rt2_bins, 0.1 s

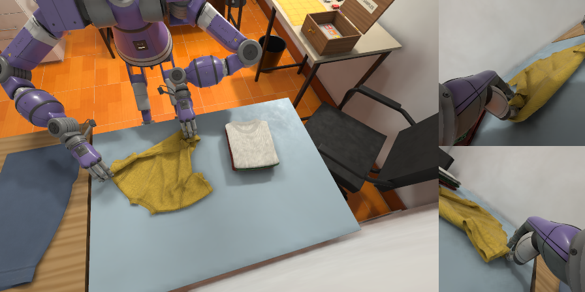R 547 -195 27, 47 26 -85, 75 40 53, 7, tips 15 36 124, 21 59 126, 4 57 126, -13 57 122. L 445 119 38, 43 1 -90, -90 -2 -43, 11, tips 16 -33 125, 21 -59 126, 4 -59 125, -13 -57 122. Base. Camera 908 109 758, -46 15 -88, 25 97 4

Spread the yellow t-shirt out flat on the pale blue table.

0 128 128 128 128 128 128 214 128 128 128 128 127 128 128 128 128 128 128 128 128 128 128 128 128 128 205 128 128 128 129 127 128 128 128 128 127 127 128 128 128 128
